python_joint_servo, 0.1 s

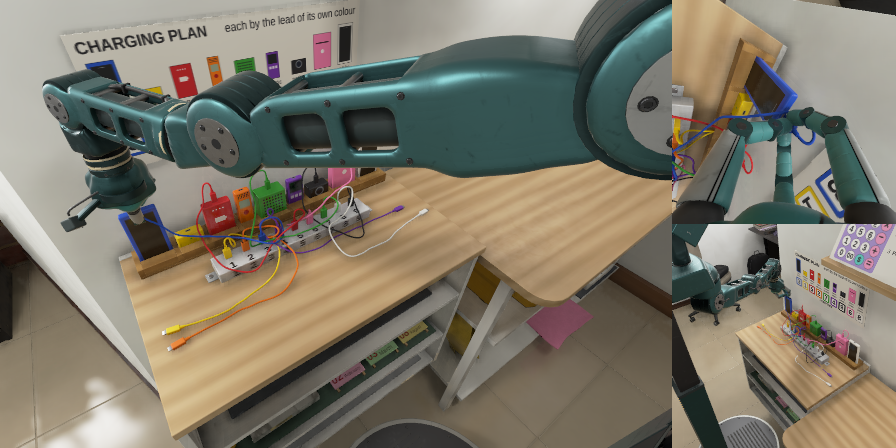R joints -32 66 27 3 -97 32, 652 308 164, 57 1 -82, 82 0 57, 2, tips 0 2 144, 11 6 151, -11 6 151. Torso joints 710. Base. Camera 10 283 592, 61 -42 -67, -55 -83 1
arm.servo_j([-0.551, 1.144, 0.474, 0.053, -1.698, 0.552])
arm.gripper.move(0.002)
arm.move_thumb(0.000, 0.002, 0.144)
arm.move_index(0.011, 0.006, 0.151)
arm.move_middle(-0.011, 0.006, 0.151)
torso.move(0.710)
base.move(0.000, 0.000, 0.000)

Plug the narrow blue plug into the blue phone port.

arm.servo_j([-0.549, 1.215, 0.274, 0.056, -1.583, 0.541])
arm.gripper.move(0.017)
arm.move_thumb(0.000, 0.010, 0.139)
arm.move_index(-0.018, -0.011, 0.129)
arm.move_middle(0.018, -0.011, 0.129)
